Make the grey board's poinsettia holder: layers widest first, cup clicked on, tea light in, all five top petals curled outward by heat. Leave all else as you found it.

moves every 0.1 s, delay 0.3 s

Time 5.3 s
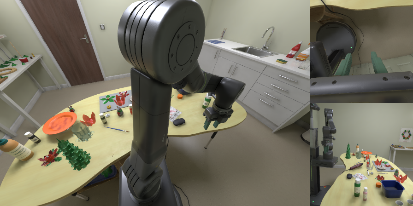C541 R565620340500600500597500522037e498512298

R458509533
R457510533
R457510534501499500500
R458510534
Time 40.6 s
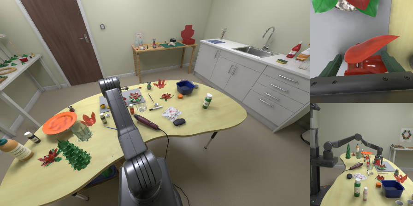C541 R413682454500600500541500409089e439583375

R500499499500500501497
hold
R501499499500500500497
hold
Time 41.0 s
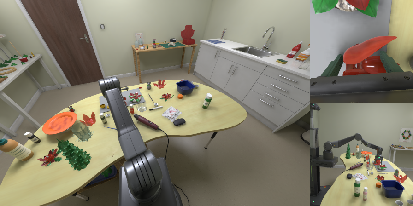C541 R413682454500600500541500409083e439583375

R501499500500500500497
hold
R501500499500500500497
hold
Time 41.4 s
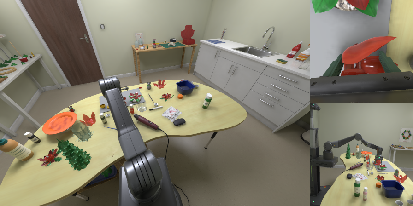C541 R413682455500600500541500409077e439583375

R501500499500500500497
hold
hold
hold
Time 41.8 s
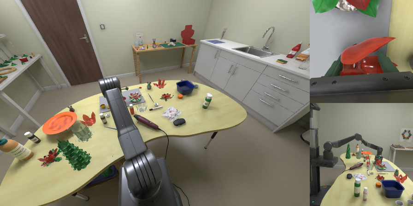C541 R413682455500600500541500409074e439583375

hold
R501499499500500500514
hold
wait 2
R500497499500500500516
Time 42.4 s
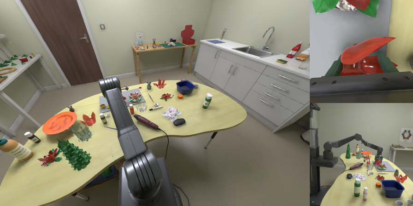C541 R413682455500600500541500409078e439583375

R500492499
R500485499501500500506
R501480500
R501477500
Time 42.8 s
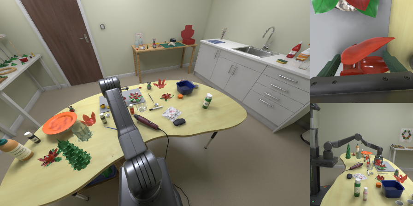C541 R413681454500600499541500409104e439582375

R501475500
R501476499
R501477499
R501483499
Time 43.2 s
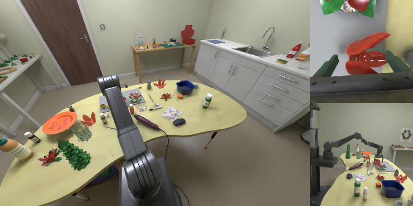C541 R413673455500600500541500409110e440577373

hold
hold
hold
hold
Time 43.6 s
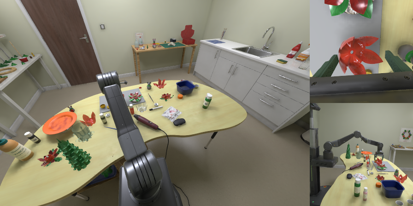C541 R413665455500600500541500409110e440574372

R498499503
R495499507
R493499509
R493499509
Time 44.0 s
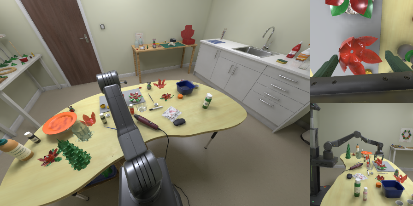C541 R413665455500600500541500409110e440575372

R494499509
R494500509
R494499509
R494498508
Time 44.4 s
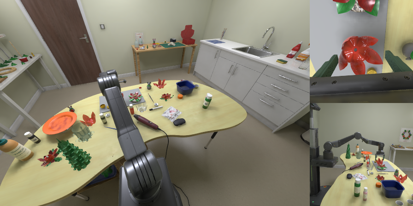C541 R410665459500600500541500409110e438582374

R495495507
R496491506
R498485503
R500482500
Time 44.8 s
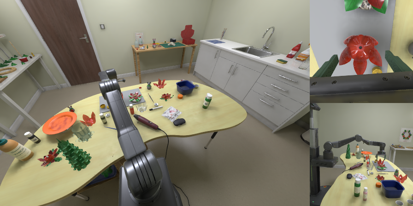C541 R407665463500600500541500409110e437590376

R501487499
hold
hold
R501499499
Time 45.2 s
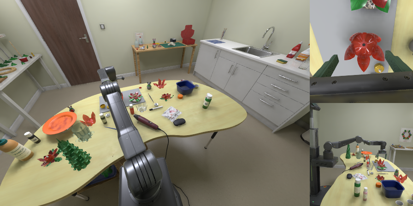C541 R406659464500600500541500409110e437591377

R500499498500501500500
R496500493500507500500
R492504489500512500500
R494513491500509501500
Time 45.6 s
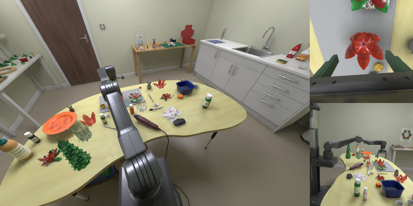C541 R406659464500600500541500409110e437591377

R498524496
R501531499
R502532500
R506528501500500500500
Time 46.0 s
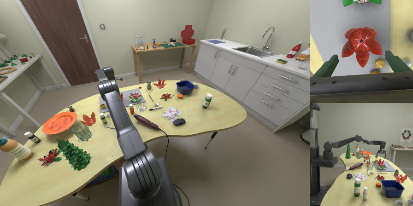C541 R404663461500600500530500404110e435590376

R509524501
R509520501
R506517501
R504509500
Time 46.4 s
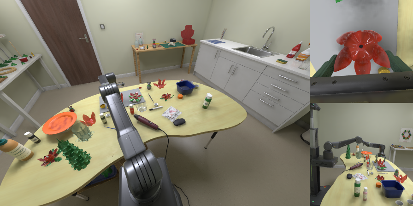C541 R405676462500600500530500404110e436595377

hold
R501499499
R501499499500500500482
hold
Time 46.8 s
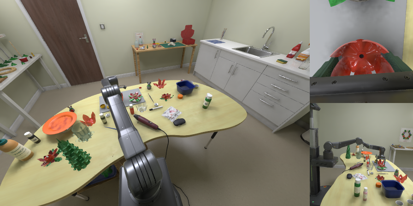C541 R407682462500600500530500404110e436597378

hold
hold
hold
hold
